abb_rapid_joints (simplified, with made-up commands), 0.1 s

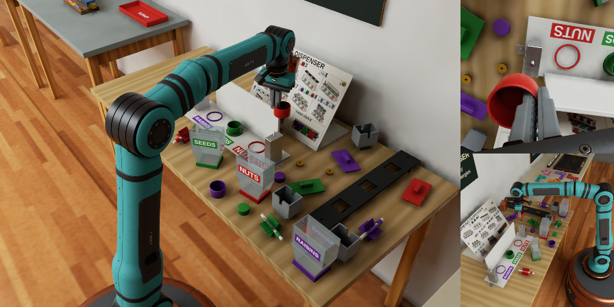R joints -18 8 89 0 83 -7, 707 208 235, 0 0 -100, -43 90 0, 4. Base. Camera -52 -683 1000, 41 65 -64, 82 -56 -4
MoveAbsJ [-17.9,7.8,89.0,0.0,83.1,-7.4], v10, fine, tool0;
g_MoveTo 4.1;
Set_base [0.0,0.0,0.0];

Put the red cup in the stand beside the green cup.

MoveAbsJ [-19.8,6.9,91.8,-0.1,81.4,-17.0], v150, fine, tool0;
g_MoveTo 0.3;
Set_base [0.1,-0.2,0.0];
